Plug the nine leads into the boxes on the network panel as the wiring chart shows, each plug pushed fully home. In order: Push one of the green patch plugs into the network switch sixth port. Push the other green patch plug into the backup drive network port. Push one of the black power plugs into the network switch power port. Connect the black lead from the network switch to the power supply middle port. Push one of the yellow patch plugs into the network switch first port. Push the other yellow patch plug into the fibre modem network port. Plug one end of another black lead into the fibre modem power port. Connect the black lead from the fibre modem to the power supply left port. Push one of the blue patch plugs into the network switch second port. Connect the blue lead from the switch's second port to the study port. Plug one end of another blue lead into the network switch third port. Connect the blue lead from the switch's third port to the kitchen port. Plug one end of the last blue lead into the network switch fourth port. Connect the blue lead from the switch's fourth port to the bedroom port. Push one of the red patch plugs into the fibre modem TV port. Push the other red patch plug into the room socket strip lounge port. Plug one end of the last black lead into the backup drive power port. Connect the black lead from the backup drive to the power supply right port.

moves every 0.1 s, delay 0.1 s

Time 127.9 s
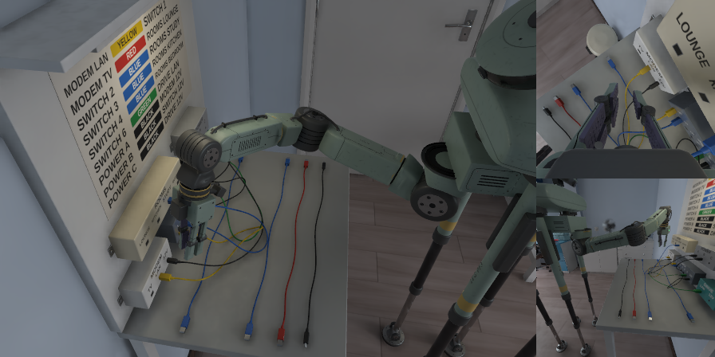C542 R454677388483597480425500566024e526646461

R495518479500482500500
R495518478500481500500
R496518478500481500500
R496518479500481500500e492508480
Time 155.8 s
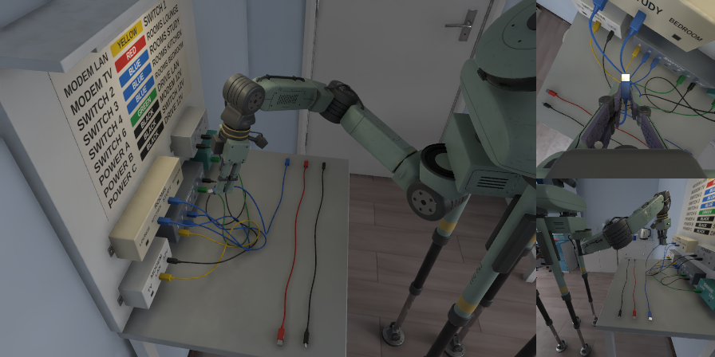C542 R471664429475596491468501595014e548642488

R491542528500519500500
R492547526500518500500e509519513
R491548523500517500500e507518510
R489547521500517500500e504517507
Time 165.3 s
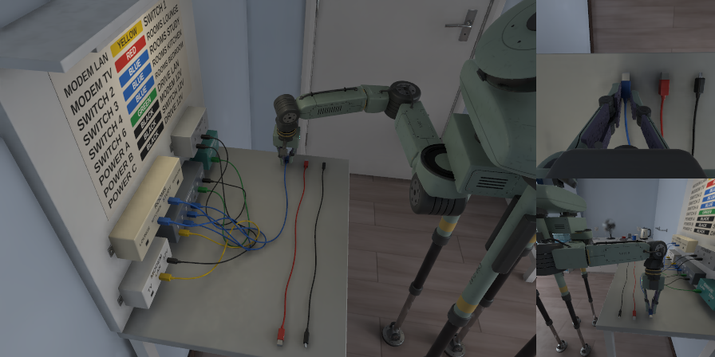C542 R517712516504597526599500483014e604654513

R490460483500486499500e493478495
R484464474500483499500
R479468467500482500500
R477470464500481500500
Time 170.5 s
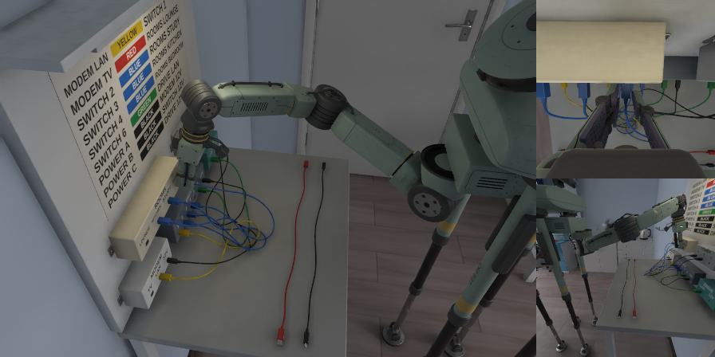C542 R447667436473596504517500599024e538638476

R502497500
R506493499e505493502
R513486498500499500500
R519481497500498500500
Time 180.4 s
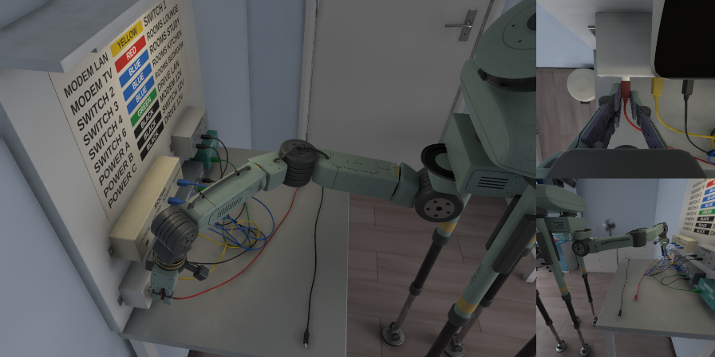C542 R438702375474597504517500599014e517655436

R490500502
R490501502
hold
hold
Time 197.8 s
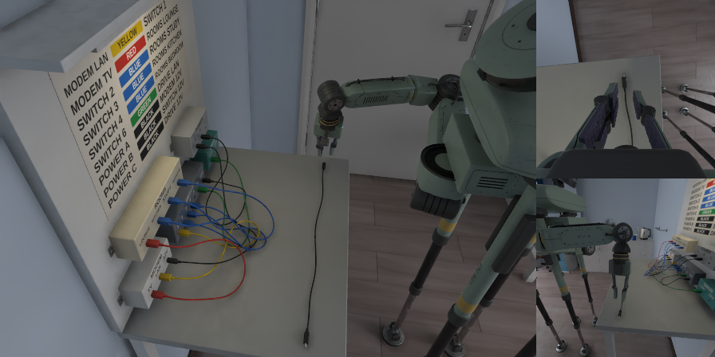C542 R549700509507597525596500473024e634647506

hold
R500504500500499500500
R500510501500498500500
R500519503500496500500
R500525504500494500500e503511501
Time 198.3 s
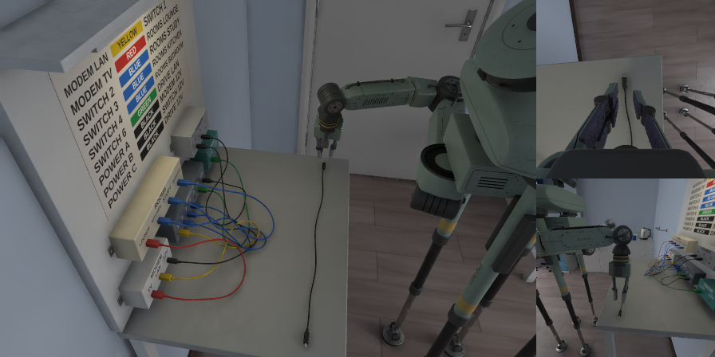C542 R549703510506597525597500475024e635648506

R500527503500494500500
R500526502500495500500
R500522502
R500516501
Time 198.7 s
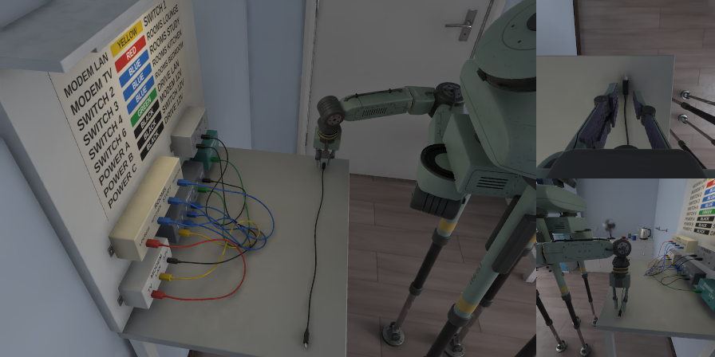C542 R549714511505597525598500483024e636653507

R500510500
R500505500
R500502500
R500501500
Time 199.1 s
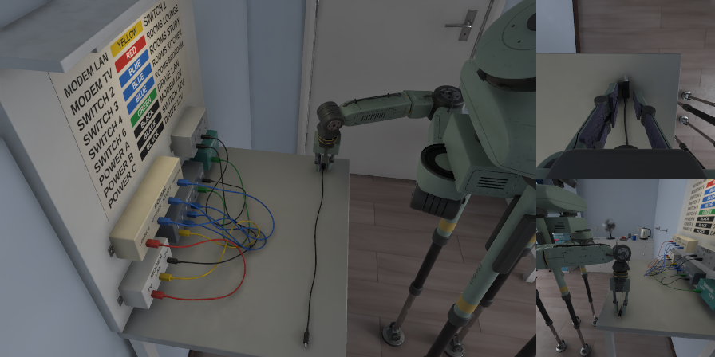C542 R549718511504597526598500483024e636656507

R500501500500500500476
hold
hold
hold
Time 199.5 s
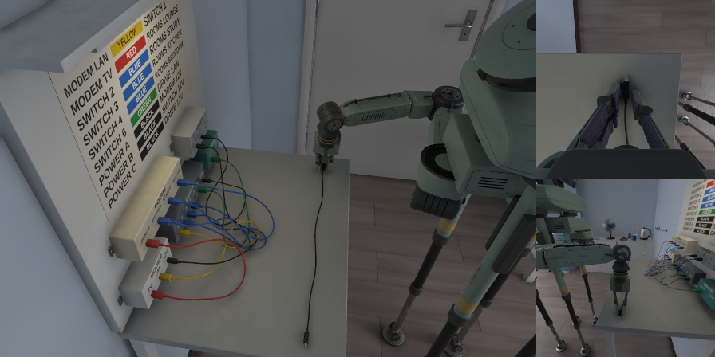C542 R549718511504597526598500483014e636656507

hold
hold
hold
hold
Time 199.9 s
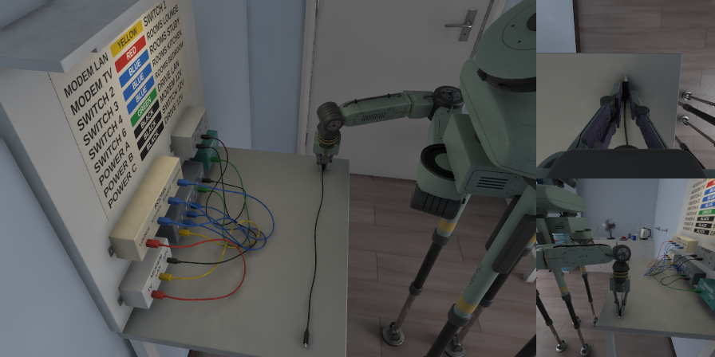C542 R549718511504597526598500483011e636657507

R500496500
R499490500500499500500
R497481500500495500500e499488498
R493476500500492500500
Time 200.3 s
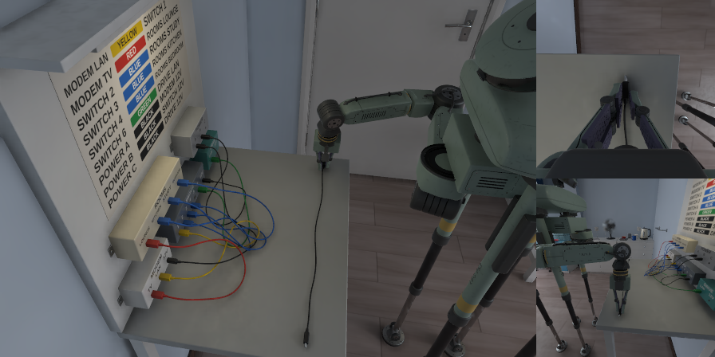C542 R549715511504597526599500484011e636656507

R485479501500488500500
R477486501500484500500
R471492502500482500500
R468496501500481500500
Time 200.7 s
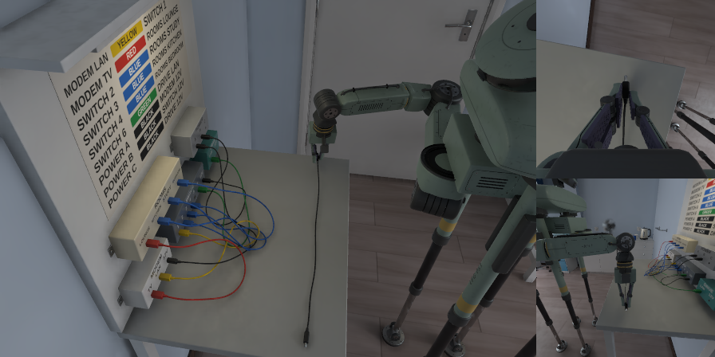C542 R541707511499597526600500504011e633652508

R468497501501481500500e477498505
R468497502501481500500
R469496502500482501500
R468497502500482501500
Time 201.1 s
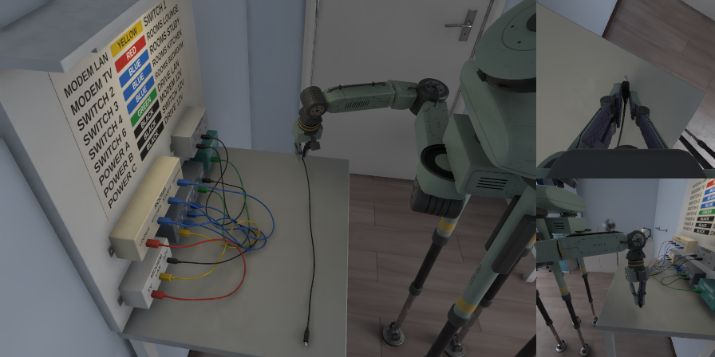C542 R528706512493597525595499532011e623652510

R467497502501482501500
R468497501501482500500e479501503
R468496501500481500500e478500502
R468496502500481501500e479500501
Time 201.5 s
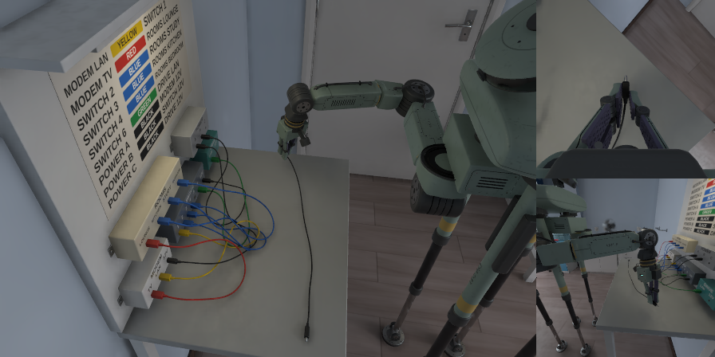C542 R513704513486597522583499556011e613654512

R468497502500482501500
R468496502501482501500
R468497502501482501500
R468497502500482501500
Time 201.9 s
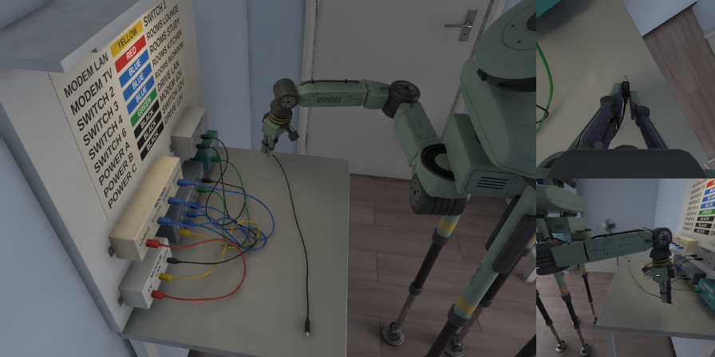C542 R500703514480596517564500577011e602655513

R468496502500482501500
R468497502500482501500e476502497
R467498502501482501500e472499495
R467498503501482500500
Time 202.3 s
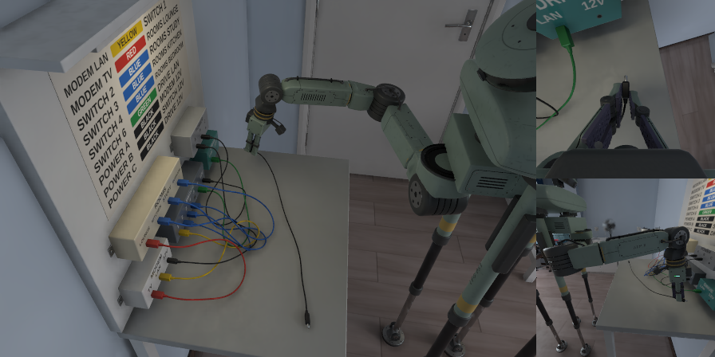C542 R485701515476596510541501591011e591657512

R465501503500484500500
R466503504500487501500
R473504504501491501500
R481502504501496501500
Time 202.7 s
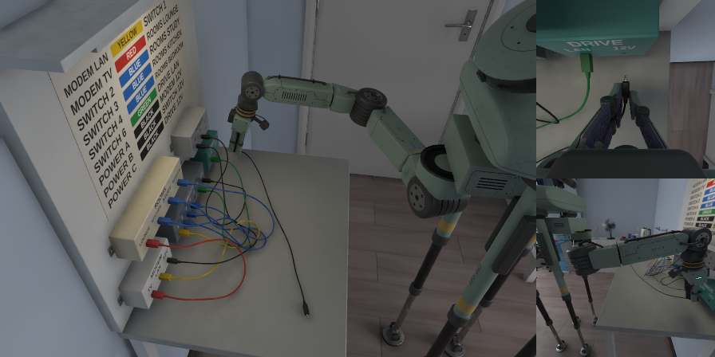C542 R471702517474596504519501598011e577658509

R490501503501499501500
R495500501
hold
hold
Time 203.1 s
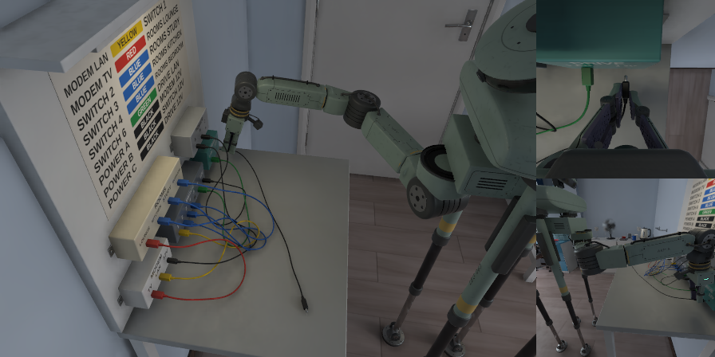C542 R467702518473596505517500599011e572659507

hold
R499500500e501497500
R498500500e498495499
R497500500e497497498
R496500501
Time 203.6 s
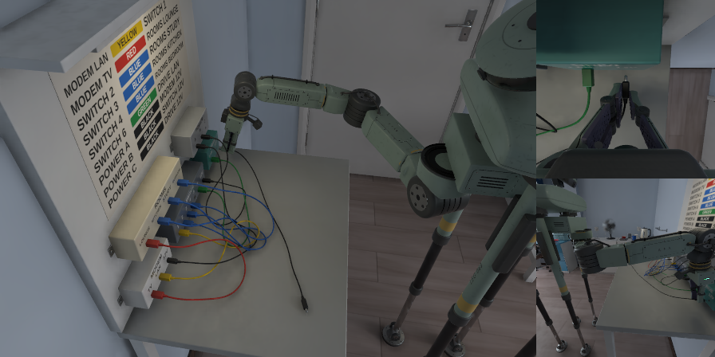C542 R466703517473596505517500599011e572658507

R495499501
R495499501
R494500501
R495500501
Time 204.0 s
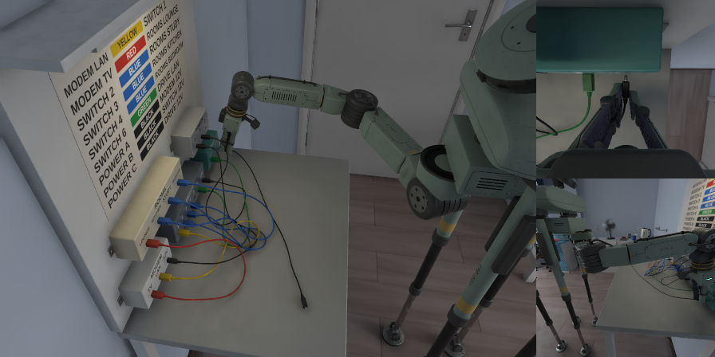C542 R464702518473596505517500599011e570658506

R495500501
R493500501
R492500501
R491501502
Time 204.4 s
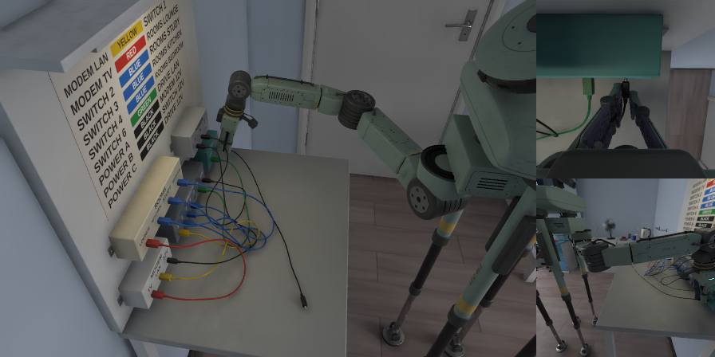C542 R463702518475597504517500599011e567658505

R491501502
R490501502
hold
hold
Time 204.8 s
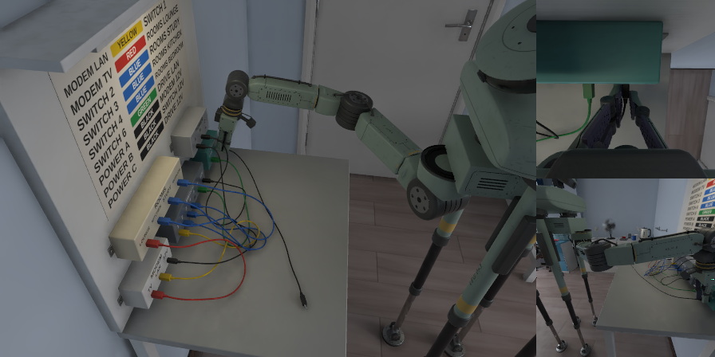C542 R462702518475597504517500599011e565658504

R497501501
R499500500501500502510
R500500500
hold
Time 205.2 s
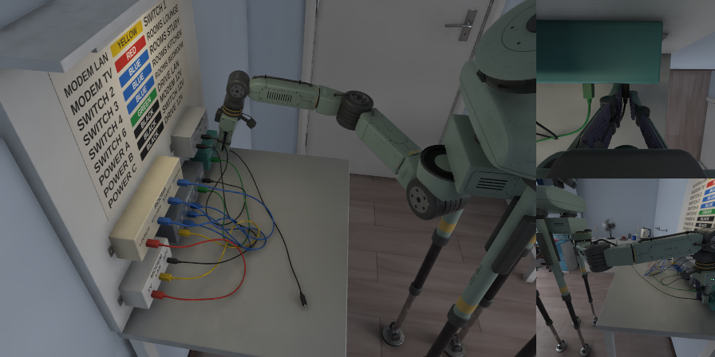C542 R462702519474596505517499599014e566658504

hold
hold
R503496500
R506492499
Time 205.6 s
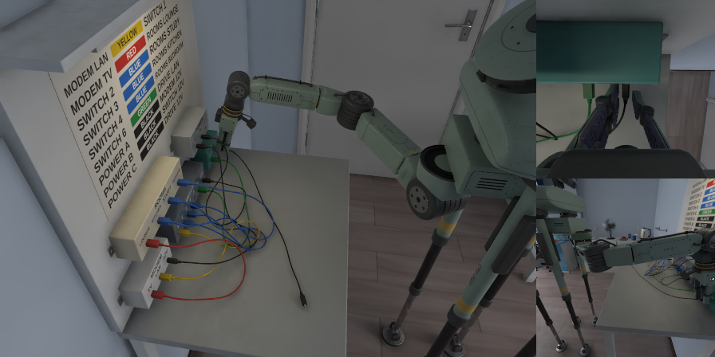C542 R462702518473596505517499599021e566658504

R514485498
R521480496499498500503
R528477493499494500500e527488509
R532475487500490500500
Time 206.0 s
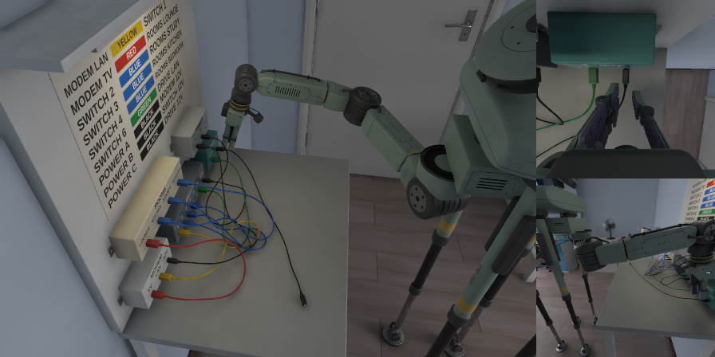C542 R469695517473596504515500599023e572656506

R528472480500487500500
R523467472499484499500
R517464467499482499500e508484499
R514462464500481499500
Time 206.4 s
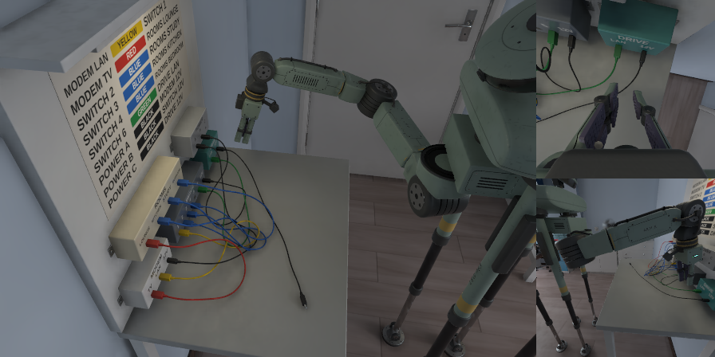C542 R480682507472596499494500600024e583651509

R513463462500481499500
R513468461499481499500
R514477457499481499500e499490497
R515487452499481499500e500496499
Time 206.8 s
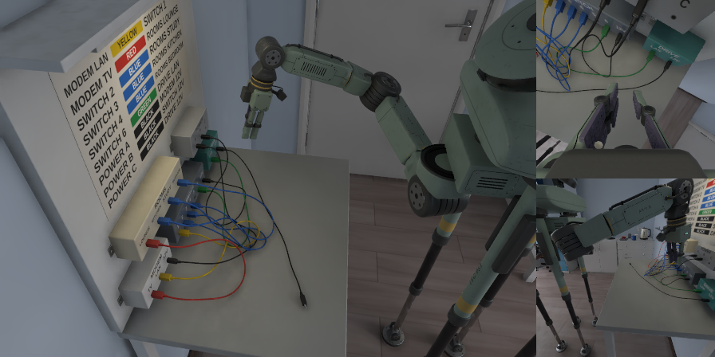C542 R486667491474596492467499594024e584645508

R516497450500481499500e499501500
R517505450500481500500e498506501
R517510450499481500500e496508501
R517512449499481499500e493510501
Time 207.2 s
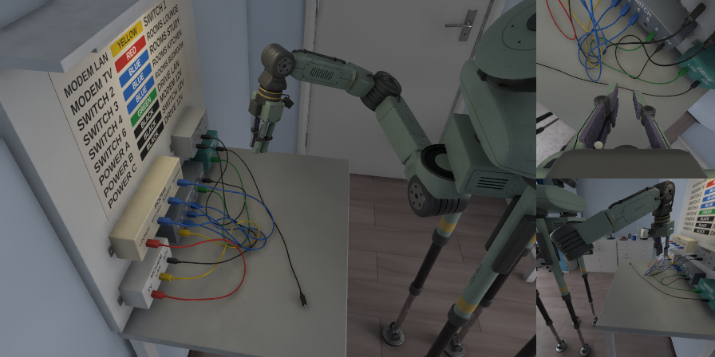C542 R493667470478596486442499582024e584645508

R516514450499481499500e489511500
R516515450499481499500e487510499
R516515451499482499500e485507497
R516515450499481500500
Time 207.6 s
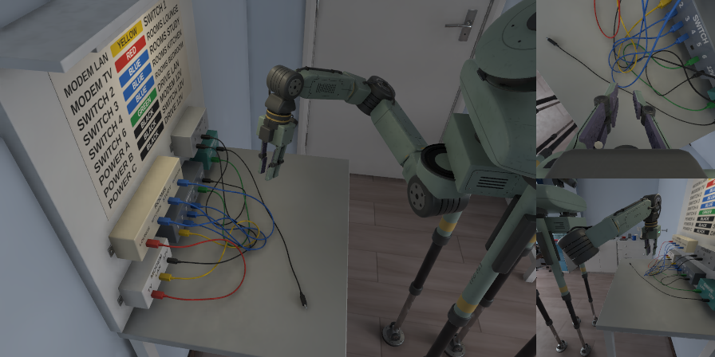C542 R500673448483597480422499563024e580648508

R516515451499481500500
R516515450500481499500e477506493
R516515450500482499500e474504490
R517515450500482500500e471505487
